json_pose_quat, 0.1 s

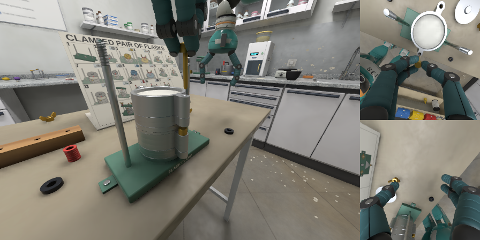R 501 -405 127, 1 1 -100, -74 -68 -2, 88, tips 0 -53 145, 12 52 147, -12 52 147. L 325 -145 202, 0 0 -100, 56 -83 0, 4, tips 0 10 145, 12 -10 146, -12 -11 146. Base. Head -32 24. Camera 184 -49 175, 78 -48 -41, -52 -85 0
{"right": {"position": [0.501, -0.405, 0.127], "rotation": [0.006, -0.916, 0.402, -0.005], "gripper": 0.088, "thumb": [0.000, -0.053, 0.145], "index": [0.012, 0.052, 0.147], "middle": [-0.012, 0.052, 0.147]}, "left": {"position": [0.325, -0.145, 0.202], "rotation": [0.001, 0.957, 0.291, 0.000], "gripper": 0.004, "thumb": [0.000, 0.010, 0.145], "index": [0.012, -0.010, 0.146], "middle": [-0.012, -0.011, 0.146]}, "base": [0.000, 0.000, 0.000], "head": [-0.552, 0.422]}

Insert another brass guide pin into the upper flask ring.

{"right": {"position": [0.501, -0.404, 0.127], "gripper": 0.087, "thumb": [0.000, -0.053, 0.146], "index": [0.012, 0.051, 0.147]}, "left": {"position": [0.327, -0.145, 0.200], "rotation": [-0.006, 0.957, 0.291, 0.000], "gripper": 0.000, "thumb": [0.000, 0.002, 0.141], "index": [0.012, -0.003, 0.144], "middle": [-0.012, -0.004, 0.144]}}
